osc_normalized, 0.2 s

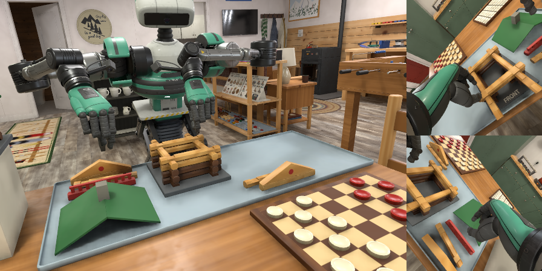R 570 -311 138, 0 1 -100, 92 38 0, 8, tips 15 30 124, 15 63 126, 6 44 74, -10 40 66, -21 39 59. L 532 -63 121, -1 0 -100, -99 15 1, 13, tips 15 -27 125, 15 -66 126, 7 -43 74, -10 -40 66, -21 -39 60. Base. Camera 1216 -326 340, -88 36 -32, 40 91 -6

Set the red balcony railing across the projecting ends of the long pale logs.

[-0.017, -0.073, -0.200, 0.001, 0.002, -0.251, 0.83, 0.000, 0.000, 0.000, 0.000, 0.000, 0.000, 0.000, 0.000, 0.000, 0.000, 0.000, 0.000, 0.000, 0.000, 0.000, 0.074, 0.313, 0.037, -0.013, -0.001, -0.225, 0.73, 0.000, 0.000, 0.000, 0.000, 0.000, 0.000, -0.006, 0.001, 0.004, 0.000, 0.000, 0.000, 0.000, 0.000, 0.000, 0.000, 0.000, 0.000]
